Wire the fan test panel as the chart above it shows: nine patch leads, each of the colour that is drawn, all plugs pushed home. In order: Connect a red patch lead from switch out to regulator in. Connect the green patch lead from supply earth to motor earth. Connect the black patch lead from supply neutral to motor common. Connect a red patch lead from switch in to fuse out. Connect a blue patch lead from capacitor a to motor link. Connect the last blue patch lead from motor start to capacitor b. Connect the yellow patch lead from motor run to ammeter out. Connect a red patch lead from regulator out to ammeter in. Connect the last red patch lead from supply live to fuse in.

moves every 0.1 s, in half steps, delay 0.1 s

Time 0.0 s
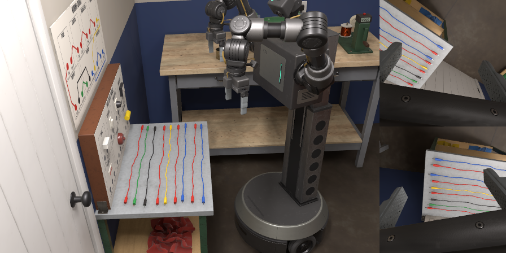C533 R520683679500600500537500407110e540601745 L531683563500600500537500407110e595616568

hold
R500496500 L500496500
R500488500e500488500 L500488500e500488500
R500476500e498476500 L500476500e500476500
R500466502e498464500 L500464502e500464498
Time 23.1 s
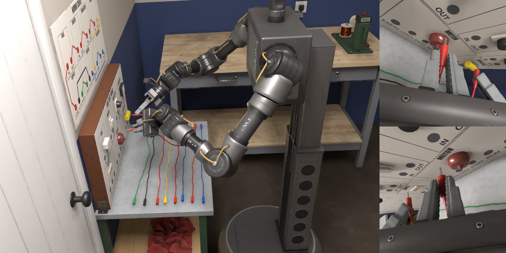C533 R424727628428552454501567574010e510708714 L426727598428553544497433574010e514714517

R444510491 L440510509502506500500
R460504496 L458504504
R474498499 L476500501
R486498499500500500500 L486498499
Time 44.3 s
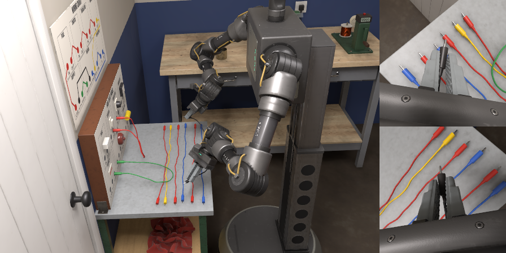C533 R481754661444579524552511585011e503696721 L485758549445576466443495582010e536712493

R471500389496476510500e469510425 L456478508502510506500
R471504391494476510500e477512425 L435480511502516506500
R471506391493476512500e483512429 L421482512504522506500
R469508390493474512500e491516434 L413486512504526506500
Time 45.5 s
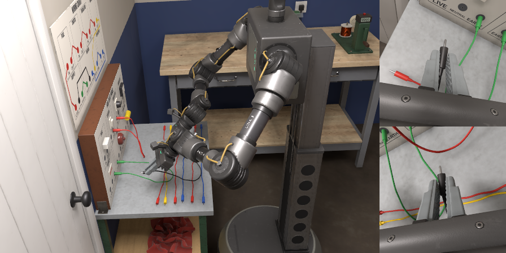C533 R451759608428567484503526596011e503710692 L439752556429570502486483598011e518699491

R394522497488496499500 L431548513504516502500
R398524495492498498500 L437552513504510502500
R404522494496498498500 L443546511504508500500
R420514494498500498500 L452534508
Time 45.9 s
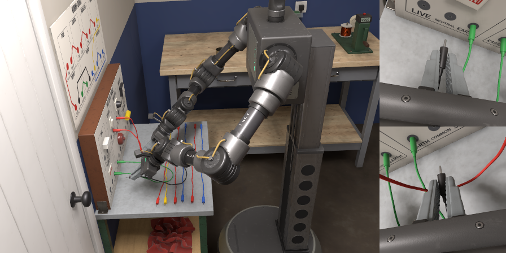C533 R429764606429566477499533595011e504711687 L424761559429569512498480598011e512699497

R438506499 L462520502502502500500
R460502502 L472510503
R474498503 L480502501
R486498501 L486498501
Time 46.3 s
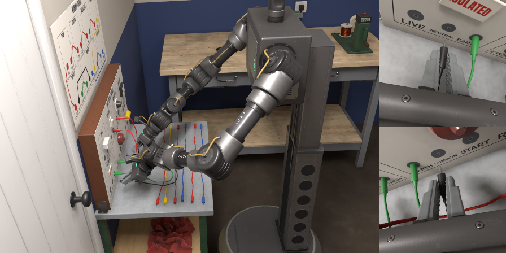C533 R415766606429566476499533594011e499708679 L415766560429569515500479598011e508700503

R490500502 L490498500
hold
hold
R500498502
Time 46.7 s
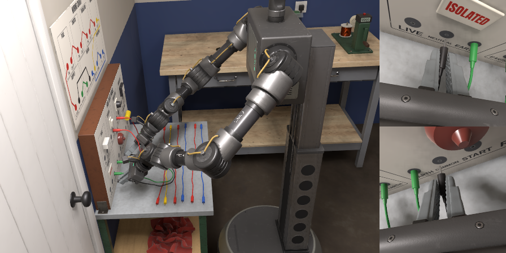C533 R413766605429566476499533594011e498707677 L413766560429569515500479598011e506700505

hold
hold
hold
hold
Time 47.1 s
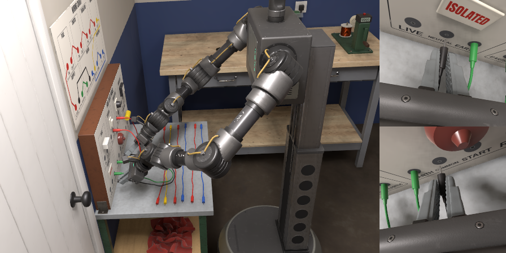C533 R413766606429566476499533594011e498707677 L413766560429569515500479598011e506700505

R500500500 L500500500
hold
R494502500 L494502502
R490502500 L490502502
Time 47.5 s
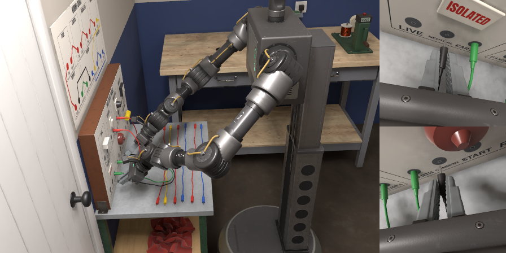C533 R413766606429566476499533594011e498707677 L413766560429569515500479598011e506700505

R486502501 L486500501
R486500499 L486500501
R484498499 L484498501
R484496501 L482498499
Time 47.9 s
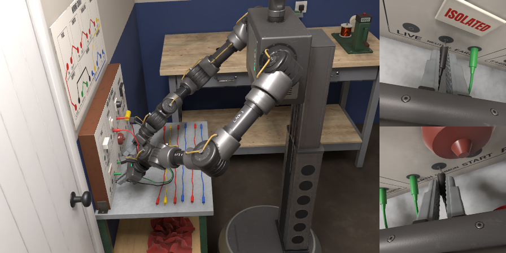C533 R410766606429566476499533594011e497706675 L410766560429569515500479598011e505700507

R480496501 L478498499
R474496501500500500500 L476496499
R476496501 L478498499
R476498503 L476500501
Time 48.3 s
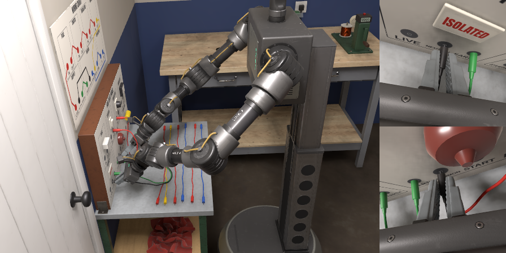C533 R409766606429567476500533594011e496705673 L409766560430570515500479598011e503699509

R476500501 L476500501
R476502501 L478502501
hold
L482502501
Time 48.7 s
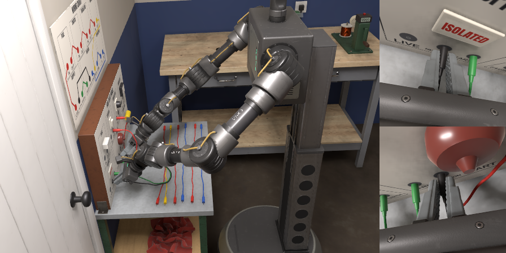C533 R407766606429566476500533594011e496704671 L407766560430570515500479598011e502699510

hold
hold
hold
hold
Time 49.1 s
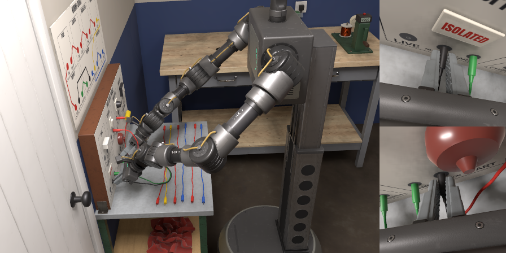C533 R407766606429566476500533594010e496704671 L407766560430570515500479598010e502699510

R482502499 L482502499
hold
hold
R490502500 L490502500
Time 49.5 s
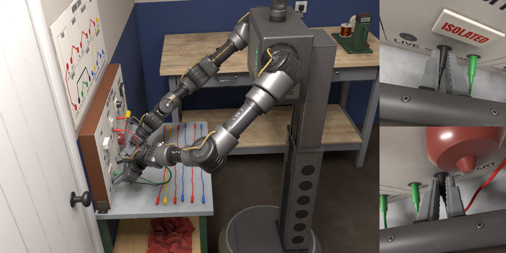C533 R407766606429567476500533594010e496704671 L407766560430570515500479598010e502699510

R498502500500500500516 L498502500500500502516
R500502500 L500502500
hold
hold
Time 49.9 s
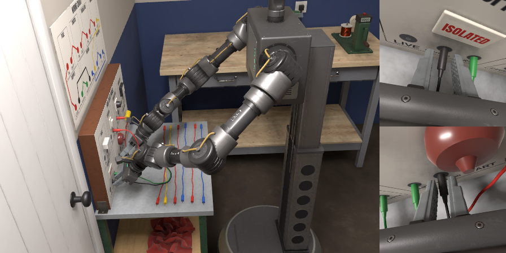C533 R407767606429566477500533594023e496704673 L407767561429569515500479598026e503699509

R504496500 L504498500
R520486505502500498500 L512490497500496500500
R539474512502502500500 L524478493500492500500
R565464513504508502500 L538464492498488500500
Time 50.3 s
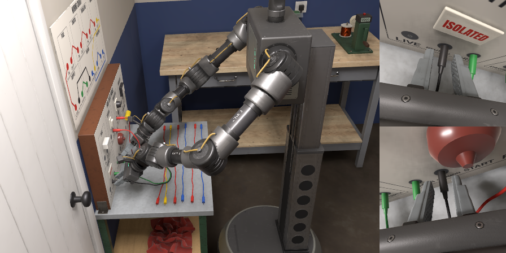C533 R410764606429567478500532595026e497705674 L409765560429569513498479598026e504699508

R590462512506514502500 L549456488496484500500
R602468507508518502500 L555452484496478500500
R608478505508520502500 L557456481494474500500
R610486501508522500500 L551464482494472500500
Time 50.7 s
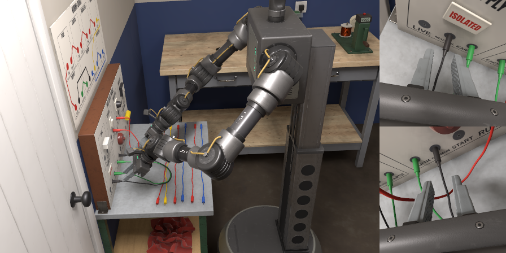C533 R429757608426566488509528595026e500709685 L420756557428569502485482597026e508699501

R612490503506524498500 L545472482494472498500
R608492509504524496500 L541480482496470498500
R601492517504524494500 L537484484494470498500
R586496538504526494500 L537490484494470498500
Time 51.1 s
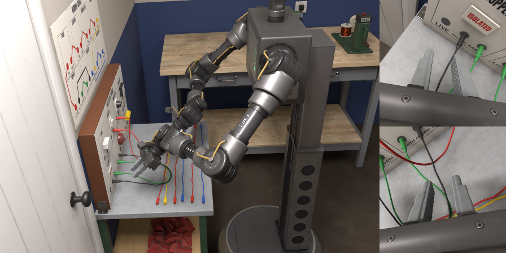C533 R451755610426567502525525594026e498706685 L429751553430570485465485593026e512702500

R563496565504528494500 L537496484494470498500
R536498592504530492500e500492542 L535504486494472498500
R517500611504532492500e505494558 L535506486494472498500
R501502618504532492500e513498569 L535510486496470498500
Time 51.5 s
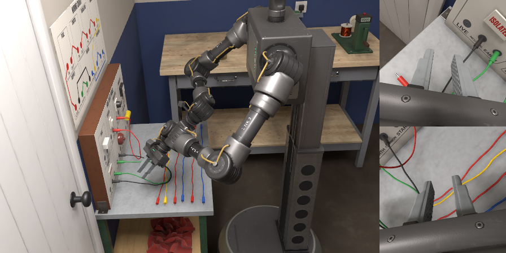C533 R463754625431570518544521587026e497704689 L437750550436570468447490584026e516708505

R493504620506530492500e519500571 L535516486496470496500
R485504619508532494500 L535522484496470496500
R481506615508534494500 L533526485494472496500
R475508613510534494500 L531532485494472496500
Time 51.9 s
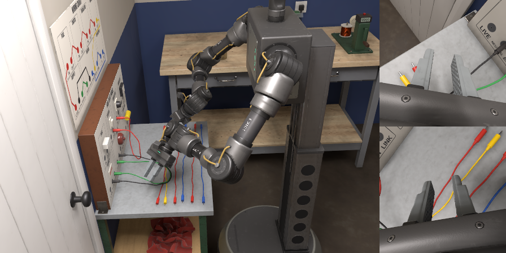C533 R461755650441572536564515575026e500703703 L444754546446571454430493571026e518712509

R467512611510534496500 L527536487496472496500
R465522603512536497500 L523544489496472496500
R466536593512536495500 L520550491496472496500
R473554571510532492500 L514552495498474496500
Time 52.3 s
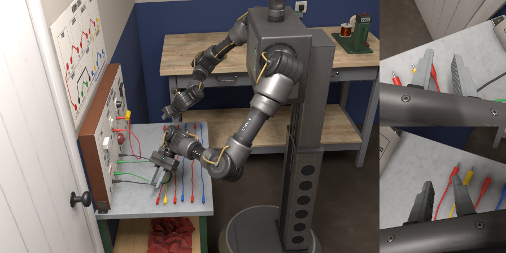C533 R454758672455571555582507557026e506705712 L449762544459570442417498555026e518715514

R480568549506528490500 L508550496498478496500
R491564524502520492500 L506542498498484498500
R498550508500512496500 L504532498500488498500
R500526500 L502518498
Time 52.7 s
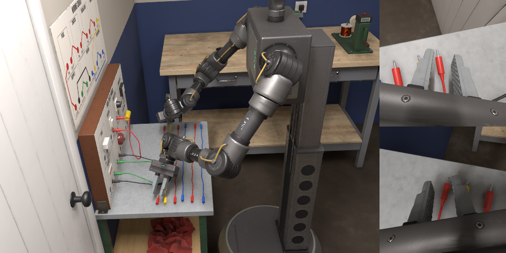C533 R451771682471571565591499541026e511712706 L451772543470570435409500542026e517717521

hold
hold
hold
R496512496 L498512504
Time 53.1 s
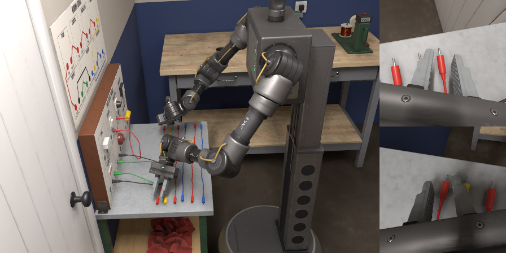C533 R451773682472571565591500541026e512714704 L451773543471571435409500541026e517717522

R492524494 L496524508500498500500
R494528494 L494528508
R496526494 L496524504
R498520498 L500518504
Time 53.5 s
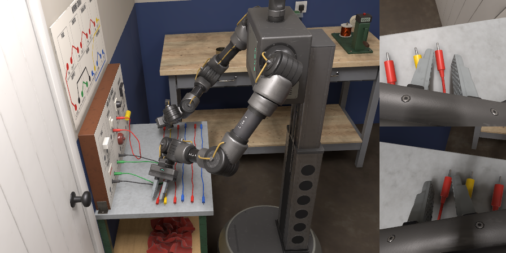C533 R450778681472571565591500541026e512716700 L450778544472570435408501540026e515717525

R500514498 L500514502
R500508500 L500508500
L500506500
R500502500
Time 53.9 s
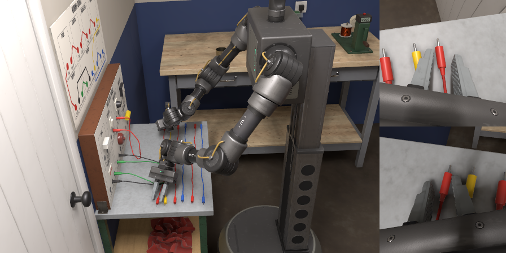C533 R449781681471571565591500541026e513717698 L450781544472571435408500540026e515717526

hold
hold
R500502500500500500473 L500502500500500500473
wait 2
R500502500
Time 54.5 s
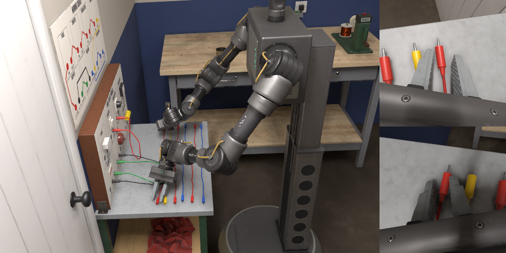C533 R449781681471570565591500541013e513717698 L450781544472570435408500540024e515717526

hold
hold
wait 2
R508480494498496502500 L506484504502504502500
R521456489496492504500 L514466509504508504500
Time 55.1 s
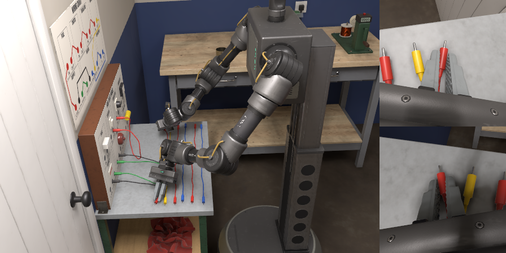C533 R450781681471570565591500541010e513717698 L450781544472570435408500540011e515717526

R543438486492484504500e489468566 L534454512508512506500
R569436487490478504500e492458582 L555450513512516509500
R591444490488472503500e498452592 L572454509513522513500
R598450493486470503500 L578460508515524513500
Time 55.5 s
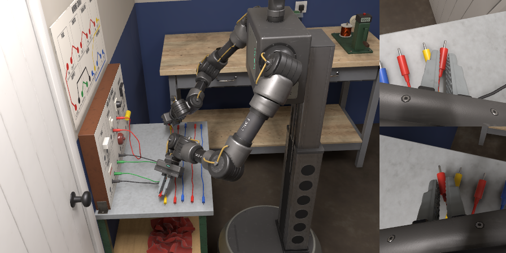C533 R458770678462573557586505551010e512711711 L457772547463573442412494548011e521718517

R597452488484468501500 L582468506516524511500
R591450482484468501500 L580470506516524511500
R569446469486470501500 L574470505516526509500
R544440456488472503500e471460511 L566466505514528507500e505454432
